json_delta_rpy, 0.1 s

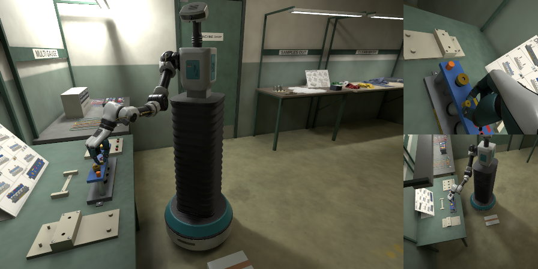R 680 -190 125, 3 -1 -100, 96 -26 3, 4, tips 15 33 124, 16 58 126, 6 45 63, -10 43 56, -22 41 51. Base. Camera 1258 470 555, -87 -31 -38, -33 94 0

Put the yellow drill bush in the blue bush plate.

{"arm": {"grip": 0.09, "thumb": {"thumb_x": -0.1, "thumb_y": -2.5, "thumb_z": 0.0}, "index": {"index_x": -0.5, "index_y": 2.5, "index_z": 0.0}}}
